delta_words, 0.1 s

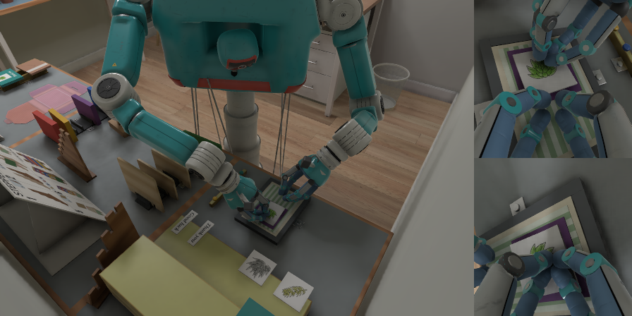R 43 660 498, 61 79 -7, -75 60 29, 2, tips 0 -9 124, 9 0 123, 0 6 122, -10 0 124. L 105 640 539, -71 66 -25, -70 -67 23, 11, tips 0 12 123, 12 0 123, 0 -12 123, -12 0 123. Camera 691, -2 68 73, 100 3 0

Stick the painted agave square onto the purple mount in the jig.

R left 1 down 7 away 1 tipaway 0 open 24t500500500i500500500m500525508r501500500 L near 2 tipaway 0 open 1t500500500i501500500m500499500r499500500
